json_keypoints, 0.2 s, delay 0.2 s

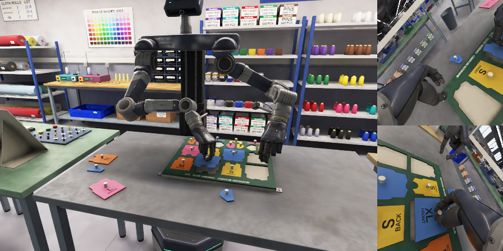R 378 184 61, 5 -1 -100, 58 81 2, 4, tips 15 38 125, 24 56 126, 6 57 125, -10 42 58, -22 41 53. L 434 420 117, 0 -1 -100, -94 34 0, 22, tips 15 -28 125, 24 -65 125, 6 -66 126, -10 -40 66, -22 -39 59. Base. Camera 1248 338 513, -91 -25 -33, -26 97 -1
{"right": {"points": [372.1, 185.2, 181.3, 371.2, 174.4, 61.2, 385.0, 193.7, 61.7], "thumb": [14.8, 37.7, 124.6], "index": [23.6, 55.8, 125.8], "middle": [5.8, 57.0, 125.4], "ring": [-9.9, 42.1, 58.2], "little": [-21.6, 41.4, 53.0]}, "left": {"points": [433.7, 420.3, 236.5, 413.9, 426.8, 116.5, 453.3, 412.5, 116.5], "thumb": [15.1, -28.4, 124.8], "index": [23.6, -65.0, 125.1], "middle": [6.1, -65.6, 125.6], "ring": [-9.8, -40.4, 66.1], "little": [-21.6, -39.0, 59.3]}, "base": [0.0, 0.0, 0.000]}

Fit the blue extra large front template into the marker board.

{"right": {"points": [371.4, 185.3, 178.1, 371.4, 176.0, 58.0, 383.1, 192.3, 58.4], "thumb": [15.1, 44.8, 122.6], "index": [22.5, 51.2, 124.3], "middle": [5.7, 53.8, 124.0], "ring": [-9.9, 42.4, 57.7], "little": [-20.5, 40.6, 53.8]}, "left": {"points": [433.6, 420.2, 236.5, 413.8, 426.7, 116.5, 453.1, 412.4, 116.5], "thumb": [15.2, -28.4, 124.8], "middle": [6.0, -65.6, 125.6], "ring": [-9.9, -40.6, 66.0], "little": [-21.4, -39.0, 59.4]}, "base": [0.1, 0.0, 0.000]}
